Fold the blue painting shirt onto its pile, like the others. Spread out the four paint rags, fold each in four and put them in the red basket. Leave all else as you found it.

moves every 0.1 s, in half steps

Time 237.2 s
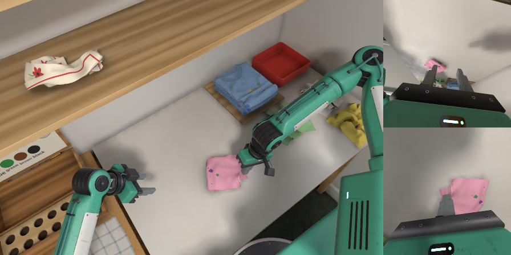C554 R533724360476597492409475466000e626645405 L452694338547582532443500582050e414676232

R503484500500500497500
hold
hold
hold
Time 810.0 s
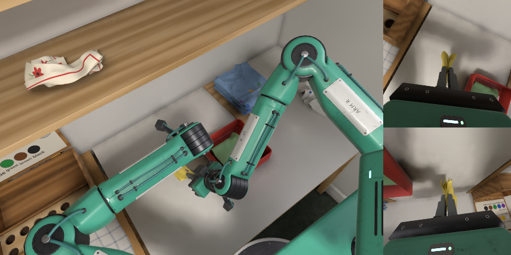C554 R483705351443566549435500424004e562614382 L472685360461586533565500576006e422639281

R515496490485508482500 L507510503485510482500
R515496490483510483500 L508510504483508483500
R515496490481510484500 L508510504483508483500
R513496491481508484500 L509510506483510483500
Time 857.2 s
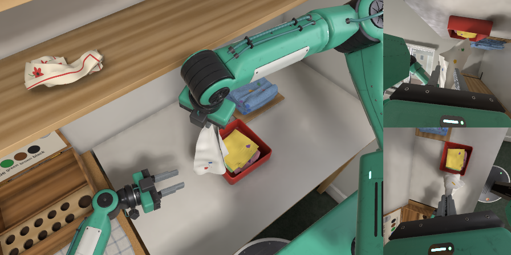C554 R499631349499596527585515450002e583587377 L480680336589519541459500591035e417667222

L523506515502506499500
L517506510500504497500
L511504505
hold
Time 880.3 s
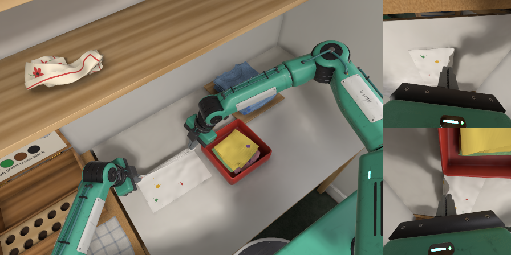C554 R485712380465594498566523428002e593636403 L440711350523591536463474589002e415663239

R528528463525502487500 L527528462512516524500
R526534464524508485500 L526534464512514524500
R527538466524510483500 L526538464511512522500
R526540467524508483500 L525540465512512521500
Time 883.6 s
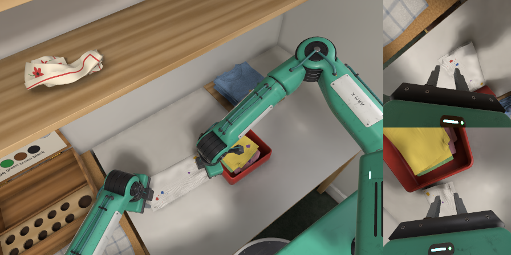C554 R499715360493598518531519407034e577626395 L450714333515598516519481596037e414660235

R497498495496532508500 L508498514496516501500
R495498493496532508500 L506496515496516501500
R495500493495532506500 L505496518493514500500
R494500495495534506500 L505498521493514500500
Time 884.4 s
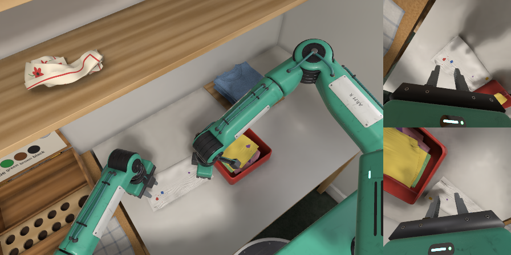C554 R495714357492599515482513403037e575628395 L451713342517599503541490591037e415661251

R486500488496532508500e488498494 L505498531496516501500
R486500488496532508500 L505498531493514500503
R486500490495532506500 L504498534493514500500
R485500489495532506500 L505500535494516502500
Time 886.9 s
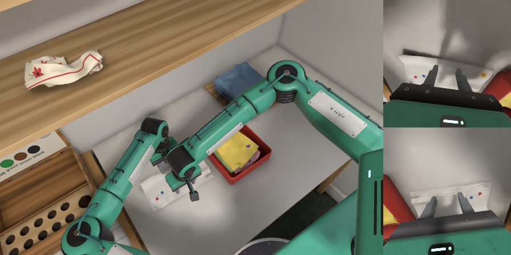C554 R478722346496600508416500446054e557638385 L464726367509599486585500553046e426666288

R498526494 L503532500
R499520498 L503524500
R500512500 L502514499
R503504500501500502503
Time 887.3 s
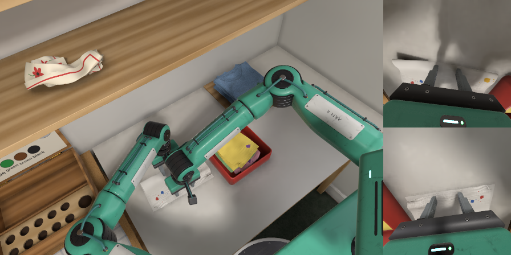C554 R477727346496600507415500447054e556641385 L464731367509599486585500552046e427668288

R503502500
L500510497498500501495
hold
hold
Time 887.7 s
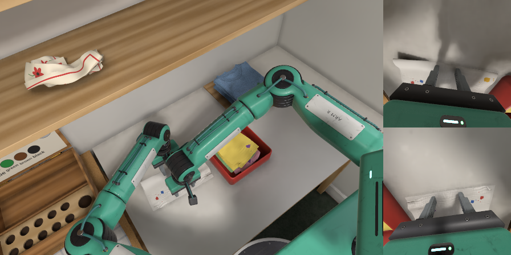C554 R477727346495600508415500447057e556641385 L464731367509599486585500552041e427668288

hold
L502510496500500500495
hold
L502510496498500501494
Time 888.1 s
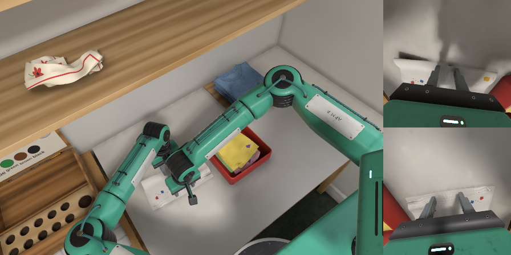C554 R477727346495600508415500447057e556641385 L464731367509599486586499552036e427668288

hold
L502510499498500501495
hold
L500510497500500500497
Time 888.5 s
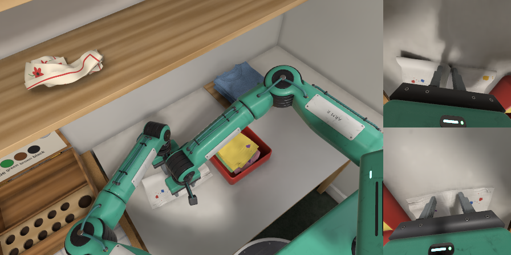C554 R477727346495600508415500447057e556641385 L464731367508599486586500552026e427668288

hold
L502510496497498500497
hold
L503510498498500501497
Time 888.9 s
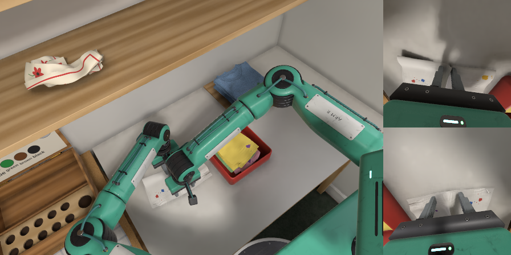C554 R477727346495600508415500447057e556641385 L464731367509599486585500552021e427668288

hold
L500510497500500500497
hold
L500510497498500501497
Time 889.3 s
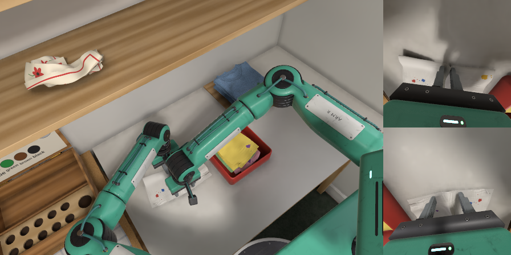C554 R477727346495600508415500447057e556641385 L464731367509599486585499552016e427668288

hold
L502510496498500501493
L502508496500500500493
hold
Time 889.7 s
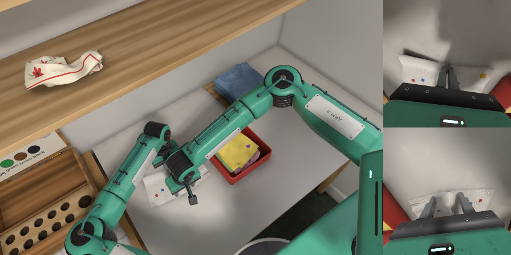C554 R477727346495600508415500447057e556641385 L464731368508599486586500552006e427668288

hold
hold
L500508497497500500490
hold
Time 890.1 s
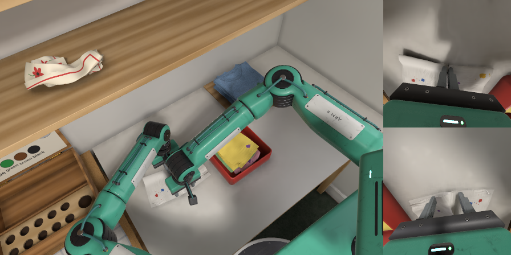C554 R477727346495600508415500447057e556641385 L464731368509599486586500552004e427668288

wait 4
L500506497
L500504497
L500500497
L502496496
L502490496
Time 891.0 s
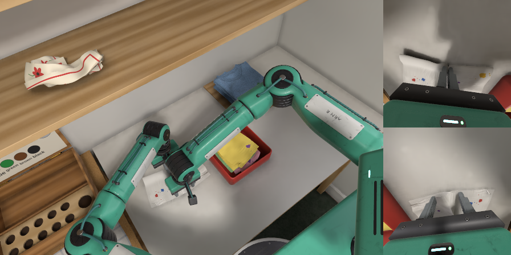C554 R477727346496600508415500447057e556641385 L464730367509598485586500552004e427668288

L502486499
L503486500
L503488500
hold
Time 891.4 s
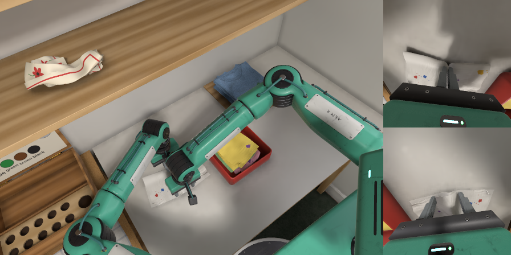C554 R477727346495600508415500447057e556641385 L464727367509598485586500552004e427667288

hold
hold
L502496499
R500502500 L502494499496500498500
L503490500495500496500
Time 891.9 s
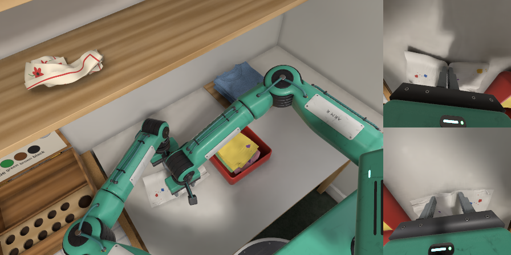C554 R477727346495600508415500447057e556641385 L464727367510598484586500552004e427666288

R500504500 L503488500492500496500
R500504500 L503484498491500494500
R497504500 L503484498491500494500
R497504500 L502484499491500494500
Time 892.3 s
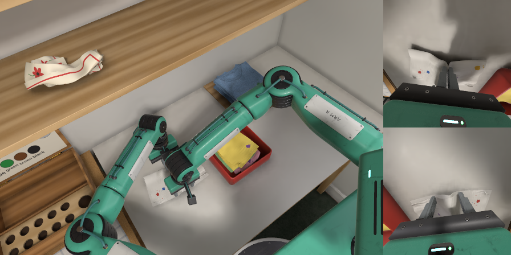C554 R476727346495600508415500447057e556641385 L464723367514597478586500552004e428666290

L503486500489500495500
R500502500 L503490500492500496500
R500502500 L502494499496500498500
L502496499
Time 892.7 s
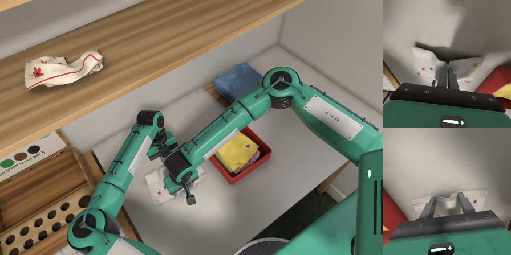C554 R476728346495600508415500447057e555642384 L464721367516595473586500552004e429665292

hold
hold
hold
R503500500500500500493
R502498499500500500485
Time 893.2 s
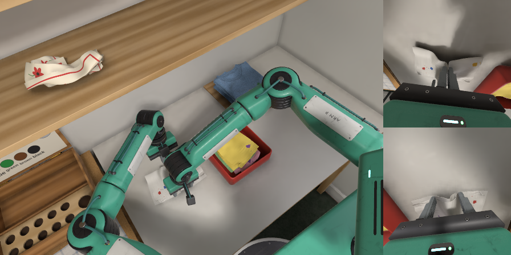C554 R476728346495600508415500447057e555642384 L464721367517595473585500552004e429665292

R502496499e499494498
R500494497500500500492e499492498 Le501492504
Re499496498
R502496499
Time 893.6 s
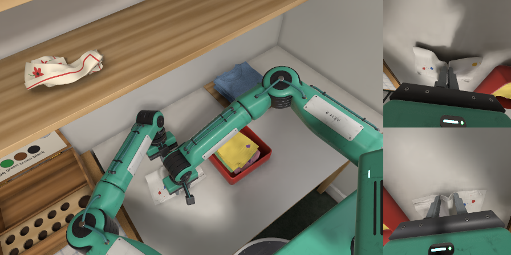C554 R475727346496600508415500447034e555640384 L464721367517595473585500552004e429664293

hold
R500500500500502500492
hold
hold
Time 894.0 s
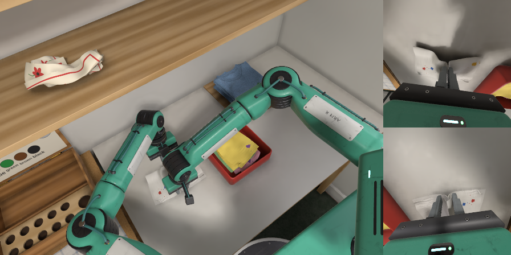C554 R475726346496600508414501448026e555640384 L464721367517595473585500552004e429664293

R504500499
hold
hold
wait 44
R502500499498500501492
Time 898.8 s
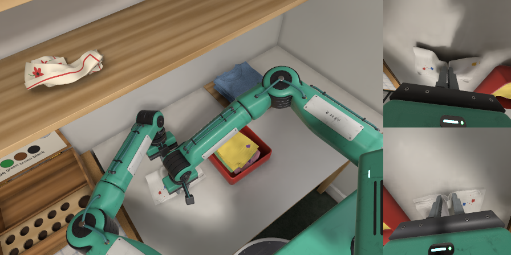C554 R475726346496600508414501448026e555640384 L464721367517595473585500552004e429664293

hold
hold
hold
R503502500500500500493
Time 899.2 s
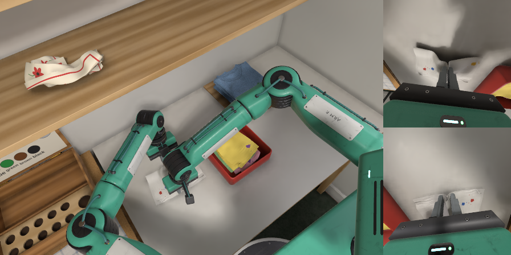C554 R475726346496600507414500448018e555640384 L464721367517595473585500552004e429664293

hold
hold
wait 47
R502500499501500502494
R502500499501500502494
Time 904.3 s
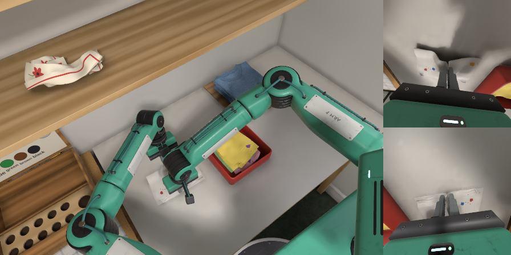C554 R475726346496600507414500448011e555641384 L464721367517595473585500552004e429664293

hold
hold
hold
R503500500500498500490
hold
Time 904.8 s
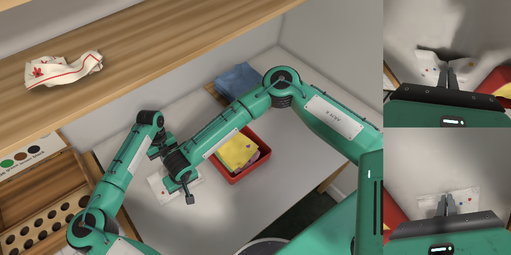C554 R475726346495600507415500448004e555640384 L464721367517595473585500552004e429664293

R502502499500500500500
R503502498
hold
hold
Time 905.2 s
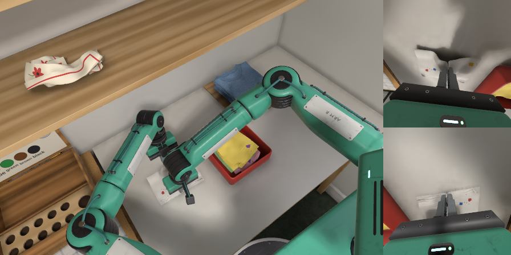C554 R475726346495600507415500448004e555641384 L464721367517595473585500552004e429664293

hold
R502498499
R502492499 L503496498
R503482498 L503488498504500502500
R508470497499500498500 L504478495506500505500
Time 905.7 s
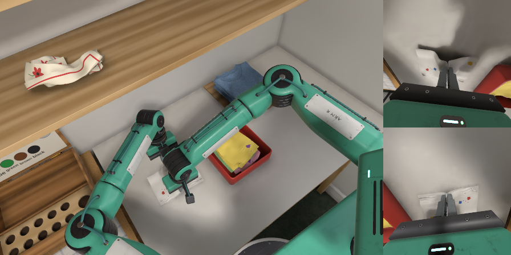C554 R475724346496600507415500448004e555640384 L464719367516595475585500552004e428663292

R508462494 L504470492509498506500
R510458493499498498500e508470501 L509466491508498504500
R511454492497498500500 L507462490508498504500
R512450489497498500500 L509458489505498504500
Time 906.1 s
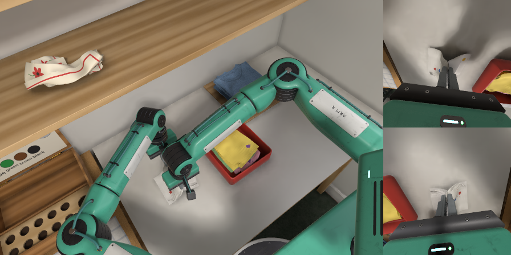C554 R477714344496600506415500447004e557634385 L465711365512597481585500553004e426660289

R514452488 L510458486504498502500
R514454485499496498500 L513458484504498502500
R514456485 L513456484504498502500
R517454486 L514456485502498503500e494470492
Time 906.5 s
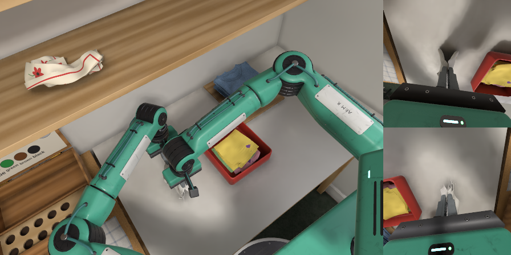C554 R480704341497600505416500445004e559629385 L467702362511598484584500555004e424656286

R519456489500498500500 L514458485501498502500e497474495
R521460492500496500500 L518458487501498502500e498480497
R523464494e510490503 L520464491500498500500e501484504
R521474495e514482502 L517472493
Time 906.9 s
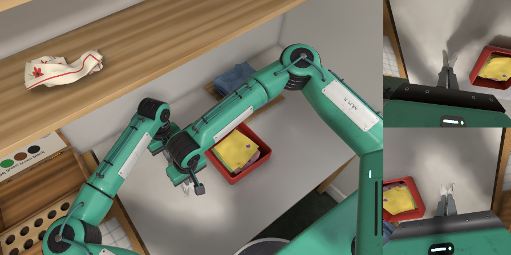C554 R484695339497600505417500444004e562624386 L470693360510598485583500556004e423651285

R515480497 L512480496
R509490499500498500500 L508490497500498500500
R504498499
hold
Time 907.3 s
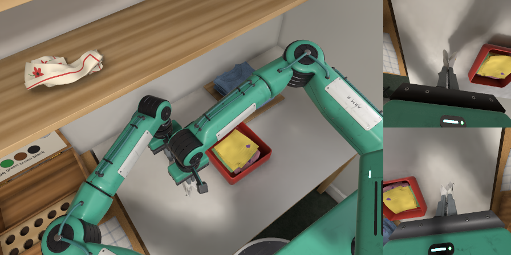C554 R485693339497600505418500443004e564621386 L471691359511598485582500557004e424650285

hold
hold
hold
hold
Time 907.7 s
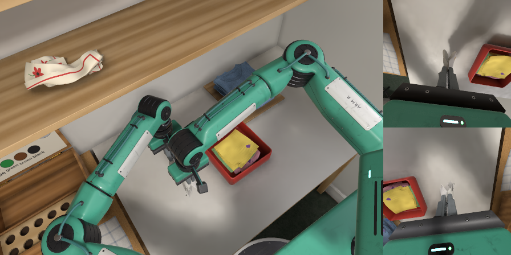C554 R485693339497600505418500443004e564621386 L471691359511598485582500557004e424650285

hold
hold
hold
hold
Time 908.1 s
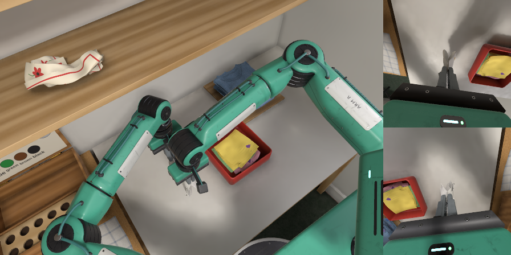C554 R485693339497600505418500443004e564621386 L471691359511598485582500557004e424650285

hold
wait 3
R510500503 L510500503
R517500507498500501500 L517500510
R526502516 L527500518500500503500
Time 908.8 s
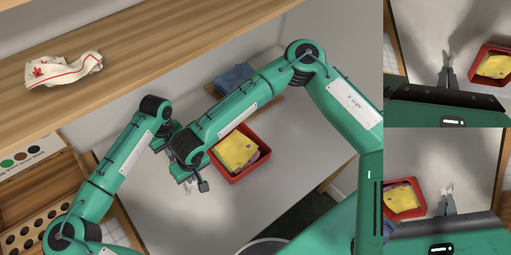C554 R486693340497600504418500443004e565621387 L472691360511598485582500557004e424650287

R534502520500500503500 L534502520
R539502524500500503500 L538502522
R539504524 L539502524498500501500
R539506524498500501500 L540502526
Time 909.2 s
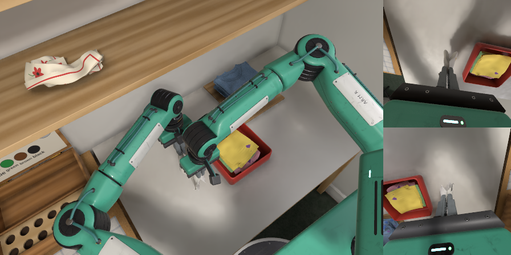C554 R493694345496600504418499443004e573622392 L479691365509598484582502557004e428650294

R539506524e546498524 L540502526500500503500
R540504526497500502500e547498521 L540502526500500503500
R539504524 L539504524500500503500
R539508524498500504500 L539506524498500504500e529492538
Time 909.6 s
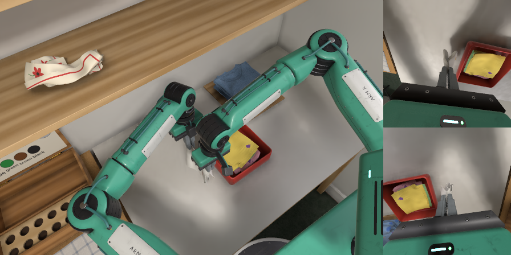C554 R500694350495600502418497443004e583622397 L486692370508598483582503557004e434650302

R539512524 L538510522e530494540
R539514524498500504500 L538512522498500504500e532498539
R536516523498500504500 L538516522498500504500e532502539
R535518522498500504500 L536518523498500504500e534502537
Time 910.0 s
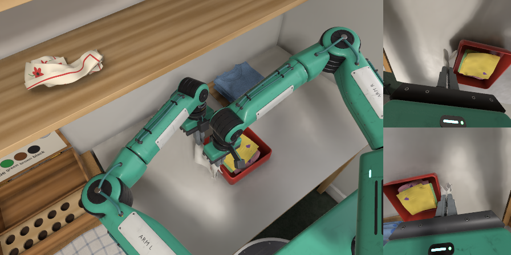C554 R509697356491600500418493444004e593624401 L495694376505598481582507556004e440650310

R535518522498500504500 L535520522498500504500
R535518522498500504500 L534520520498500504500
R534520520496500505500 L532520521498500504500
R533524519496500505500 L534522520498500504500
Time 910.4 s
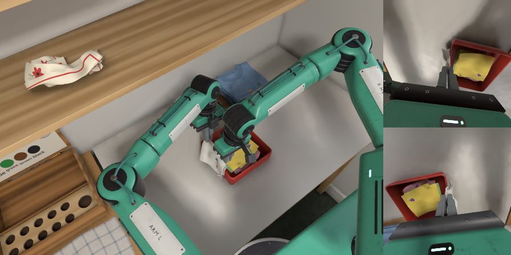C554 R516700360489599499418490444004e604627404 L502698380502598479582510556004e447651317

R532524521496500505500 L534524520496500505500
R532524521498500504500 L532526521
R531524520498500504500 L531524520499500506500
R533524519498500504500e548512505 L531524520499500506500
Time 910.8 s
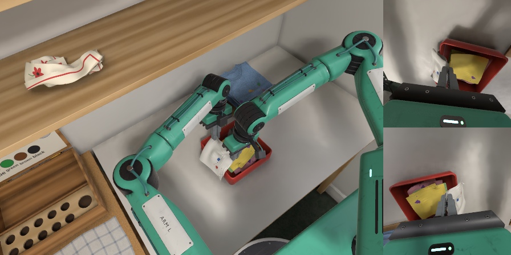C554 R523706366485599496418485444004e614632406 L509703386499597476581515556004e455653323

R531524520498500504500 L533524519498500504500
R531524520498500504500 L533524519498500504500
R531524520498500504500 L531526520
R531524520498500504500 L531526520498500504500e543504523
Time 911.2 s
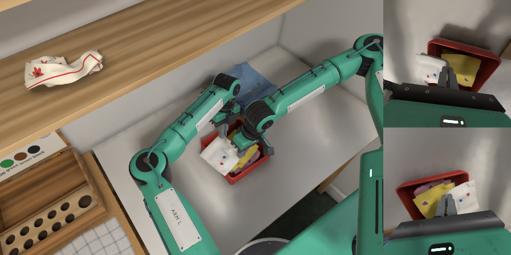C554 R530711371482598494419482444004e624636407 L517708390496597475581518556004e464655329

R530524518498500504500 L530524518e543502523
R530524518 L531524520500500503500
R531522520498500501500 L531524520500500503500
R530522518 L530524518
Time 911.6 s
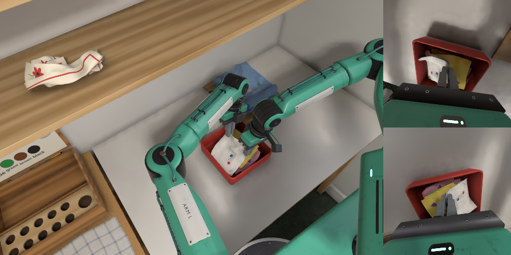C554 R537716375480598493419480444004e634640407 L523714395494596473581521556004e473657333

R529520516 L526520516
R521514512 L521516512
R513508508 L515512507
R507506503 L507506503
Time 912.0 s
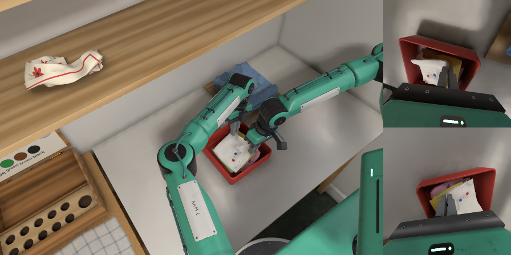C554 R542719378480598492419479444004e640642406 L528717398493596473580521555004e480659336

L502502499
hold
R499500498
Re500492500
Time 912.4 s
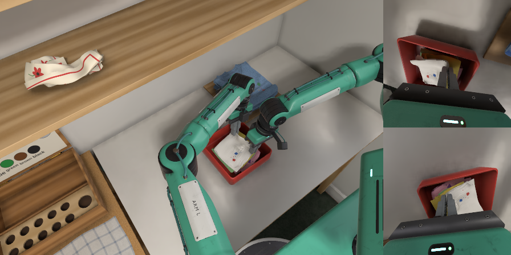C554 R542719379480598492419479445004e640642406 L528717399494596473580521556004e480659336

hold
hold
L498500497
hold
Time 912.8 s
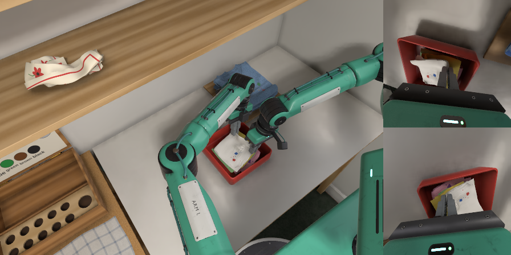C554 R542719379480598492419479444004e640641406 L528717399494596473580521556004e480659336

hold
L499502496
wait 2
R500502497498500504500 L500500497498502504500
R500502497496500508500 L500502497497502507500
